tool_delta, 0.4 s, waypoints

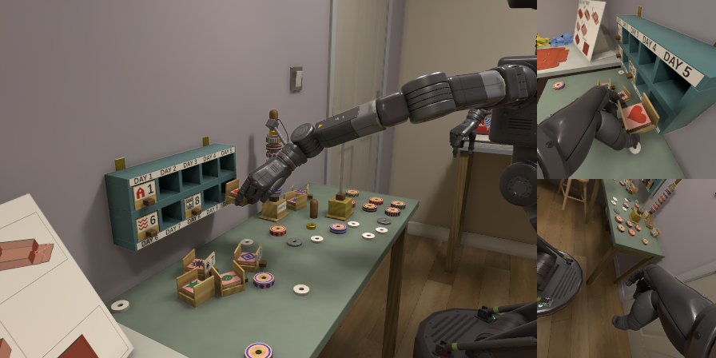R 784 366 1554, 1 100 0, -92 1 -40, 45, tips 15 6 124, 15 88 125, 6 44 74, -10 40 66, -21 39 59. L -63 348 980, -50 80 31, 52 0 85, 35, tips 15 -12 125, 15 -79 126, 7 -45 63, -10 -42 56, -22 -42 51. Base. Camera 499, 0 29 96, 100 1 0

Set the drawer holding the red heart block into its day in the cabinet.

R500500500500500500501t500500500i500500500m500500500r500500500l500500500 L503500502500497500484t502475496i502524496m500500500r500499499l500500500 B500500500
